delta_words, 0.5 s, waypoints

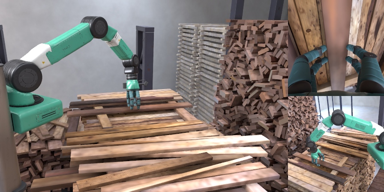R -51 483 1314, 7 97 -25, 25 -26 -93, 50, tips 18 -31 146, 18 35 147, -18 35 147, -18 -30 146. Camera 542, 0 31 95, 100 -2 0

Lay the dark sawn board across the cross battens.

R down 2 near 1 tipaway 0 open 20t500490500i500509500m500509500r500489500
